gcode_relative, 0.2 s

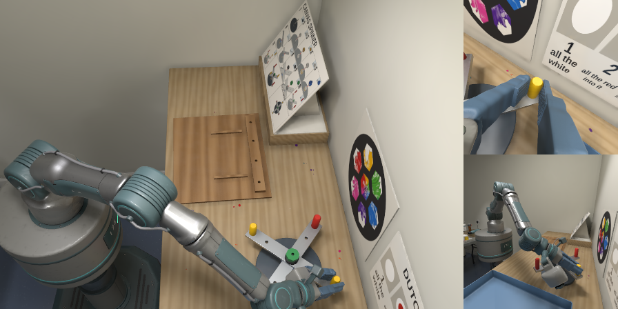R 833 -247 120, 77 34 -54, 40 -92 0, 20. Base. Camera 547 -657 1260, 0 60 -80, 100 0 0

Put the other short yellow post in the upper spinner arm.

G91 G1 X0.4 Y-0.2 Z-1.2 A0.0 B0.0 C0.0 S0.3
